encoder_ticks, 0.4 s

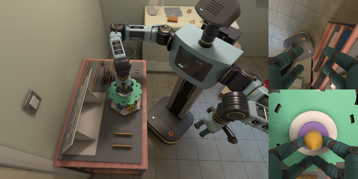R joints 90 54 -81 113 -86 98 99, 433 -194 186, 0 1 -100, -77 64 1, 23, tips 17 -19 130, 19 20 130, -19 6 126, -19 -6 126. L joints 115 67 -84 121 -66 109 34, 359 250 307, 0 0 -100, 91 -41 0, 33, tips 19 25 131, 19 -25 131, -19 -25 131, -19 25 131. Torso joints 730. Base. Camera 717 186 936, -37 -39 -84, -72 69 0
3069,2663,1129,3337,1066,3158,3177,23,17,-19,130,19,20,130,-19,6,126,-19,-6,126,3360,2815,1091,3430,1302,3290,2440,33,19,25,131,19,-25,131,-19,-25,131,-19,25,131,730,0,0,2048

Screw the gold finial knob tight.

3072,2662,1131,3336,1068,3162,3180,42,18,-29,130,19,30,131,-19,23,129,-19,-23,129,3361,2815,1091,3431,1303,3290,2441,33,19,24,131,19,-25,131,-19,-25,131,-19,24,130,730,0,0,2048
